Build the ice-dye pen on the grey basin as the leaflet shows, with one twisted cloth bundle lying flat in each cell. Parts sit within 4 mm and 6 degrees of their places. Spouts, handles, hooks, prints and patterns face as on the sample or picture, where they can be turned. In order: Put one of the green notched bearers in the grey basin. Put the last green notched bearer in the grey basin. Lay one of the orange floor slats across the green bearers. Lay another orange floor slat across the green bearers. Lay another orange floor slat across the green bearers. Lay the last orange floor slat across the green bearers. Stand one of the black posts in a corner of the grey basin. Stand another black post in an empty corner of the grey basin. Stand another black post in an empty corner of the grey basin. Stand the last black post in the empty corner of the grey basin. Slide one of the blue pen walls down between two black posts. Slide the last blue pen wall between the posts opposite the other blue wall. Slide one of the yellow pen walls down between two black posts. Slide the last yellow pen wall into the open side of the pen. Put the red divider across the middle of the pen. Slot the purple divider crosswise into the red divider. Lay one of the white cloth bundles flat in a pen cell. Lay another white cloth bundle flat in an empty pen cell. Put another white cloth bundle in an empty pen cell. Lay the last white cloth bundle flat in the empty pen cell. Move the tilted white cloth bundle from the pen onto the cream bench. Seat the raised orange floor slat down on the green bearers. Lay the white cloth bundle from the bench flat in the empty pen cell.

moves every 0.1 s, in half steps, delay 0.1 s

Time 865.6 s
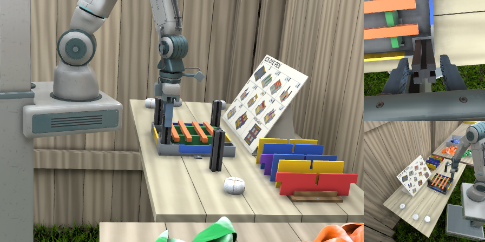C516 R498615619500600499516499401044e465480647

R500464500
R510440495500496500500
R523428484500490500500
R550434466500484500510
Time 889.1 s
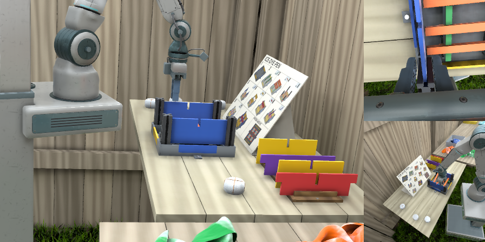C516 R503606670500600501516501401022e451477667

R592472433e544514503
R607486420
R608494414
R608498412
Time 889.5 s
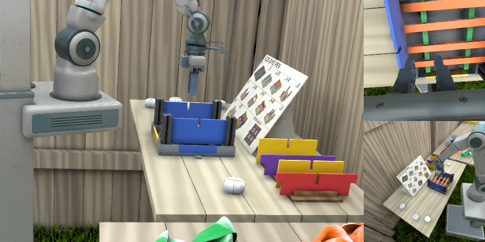C516 R519599658500600501516500401026e457478666

R606502410
R608504410
R608506412
R606506412
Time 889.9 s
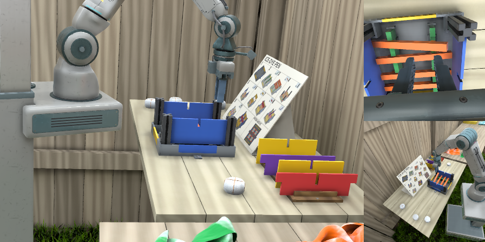C516 R541599640500600500516500401026e475487662

R606508412
R608510414
R612514418
R615516422e581598448
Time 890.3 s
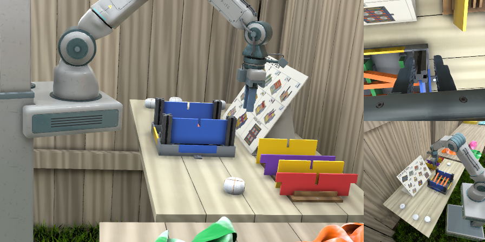C516 R562600623500600500516500401026e492500654

R616520436e577610448
R613526456
R601532481
R573538507
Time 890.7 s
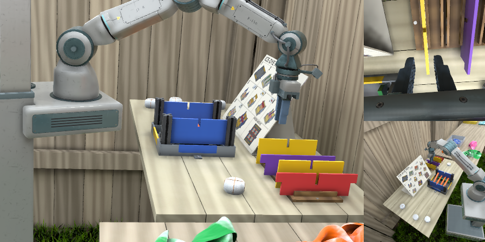C516 R585604610499600500516500401026e507521643

R546536523
R520520521
hold
hold
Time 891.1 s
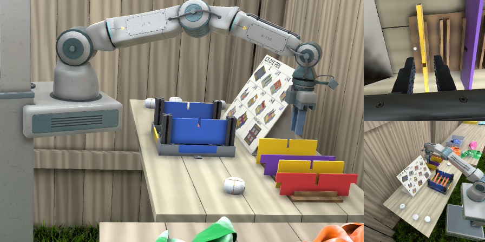C516 R595611612500600500516500401026e513536639

hold
hold
hold
R502516500
R502532500
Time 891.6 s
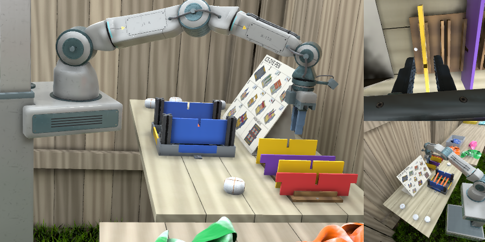C516 R595611612500600500516500401026e513536640

R500544500
R500542500
R500540502
R500536500
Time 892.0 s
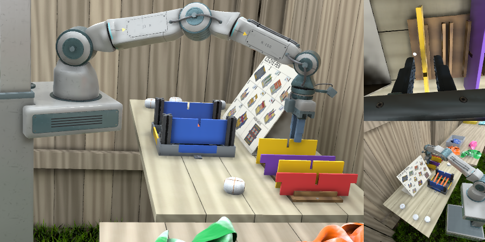C516 R595618612500600500516500401026e514539639

R500524500
hold
R500500500
hold
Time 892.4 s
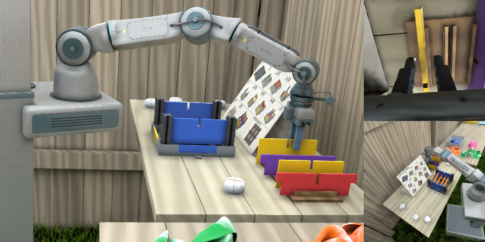C516 R595623612500600500516500401026e515542639

hold
R500500500500500500474
hold
hold
hold
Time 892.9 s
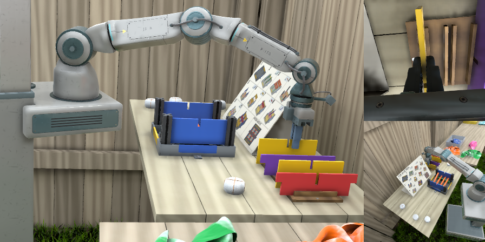C516 R595623612500600500516500401005e515542639

R500484500
R500460500
R492426507500512500500
R477402516500534500500
R458396529500554500500
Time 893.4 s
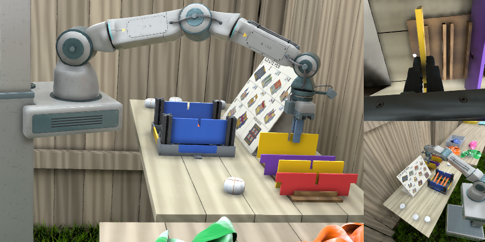C516 R595616612500600500514500401005e514538640

R439408542500566502500e455396565
R425430551500570502500e447402574
R420446556500574502500e443412574
R418458556500574502500
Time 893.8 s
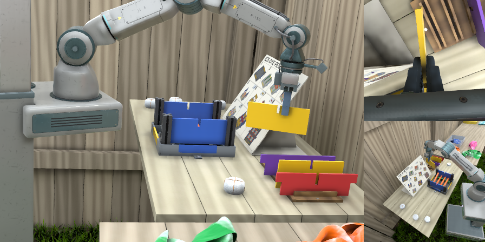C516 R584598620501600500472500404005e505517651

R418464556500574502500
R416472558500572502500
R412476560500574502500
R410482563500572500500
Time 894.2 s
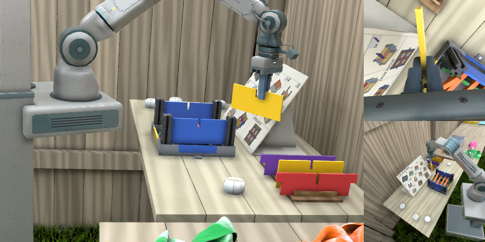C516 R568591631501600501429501430005e492502664

R406490563500572500500
R416502556500562500500
R435518545502548502500
R460522529502530502500e478494528
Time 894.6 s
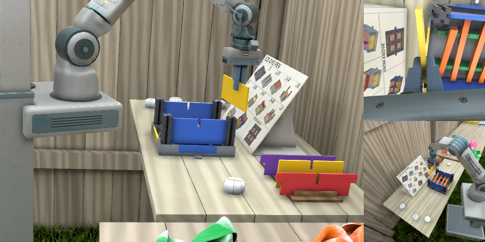C516 R550589643502600501404502471005e477492675

R483514511500514502500
hold
hold
hold
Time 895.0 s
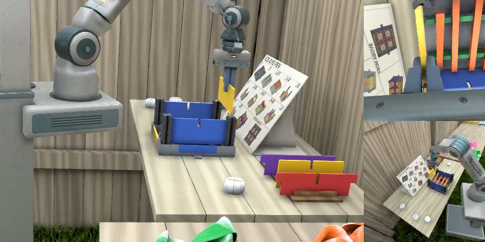C516 R545592647501600501401501484005e474491679

R500500500
R498504500
R498512500
R498522500498500502500
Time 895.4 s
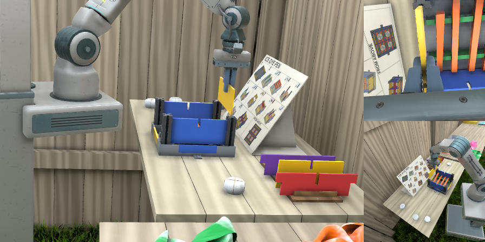C516 R545592647501600501401501484005e474492679

R500532500
R500542500
R500552500
R498560500
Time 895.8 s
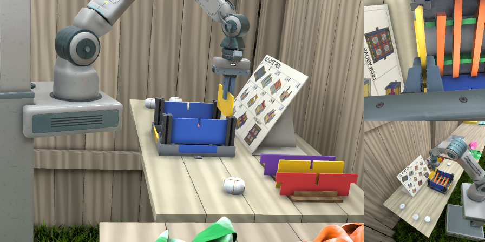C516 R545599647500600500401500484005e477494680

R500562500
R500558500
R500548500
R500538500
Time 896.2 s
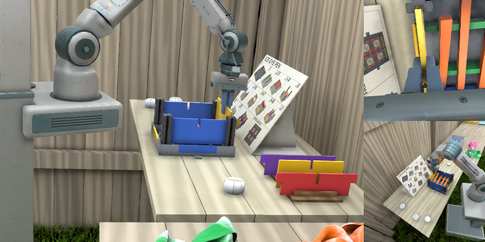C516 R545611647500600500401500484005e483499680

R500528500
R500516500
R498506500
hold
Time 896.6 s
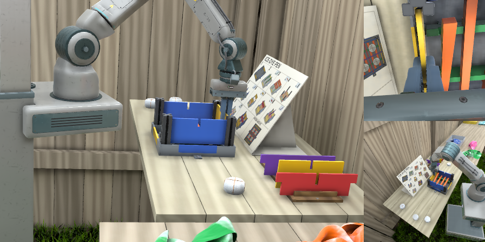C516 R545616647500600500401500484005e486502680

hold
hold
R500504500500500500517
hold
hold
